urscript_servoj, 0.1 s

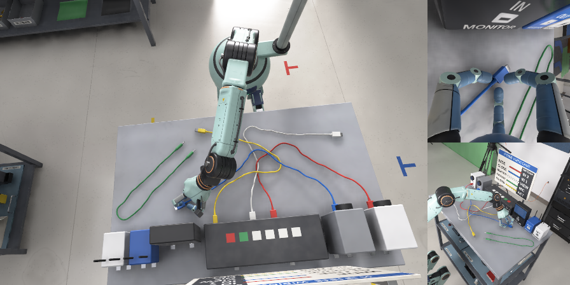R joints 17 32 63 -34 52 128, 653 -315 13, 23 -58 -78, -65 -68 32, 24, tips 0 -21 133, 16 9 132, -18 10 133. Torso joints 20. Base. Camera 832 -162 948, -39 -2 -92, 10 99 -7
servoj([0.2960, 0.5516, 1.0945, -0.5892, 0.9108, 2.2423])
rq_move(212)
set_thumb([0.000, -0.021, 0.133])
set_index([0.016, 0.009, 0.132])
set_middle([-0.018, 0.010, 0.133])
set_torso([0.020])
set_base([0.000, 0.000, 0.0000])

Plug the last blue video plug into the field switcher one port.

servoj([0.2953, 0.5519, 1.0923, -0.5900, 0.9131, 2.2420])
rq_move(213)
set_thumb([0.000, -0.020, 0.132])
set_index([0.017, 0.010, 0.133])
set_middle([-0.017, 0.010, 0.133])
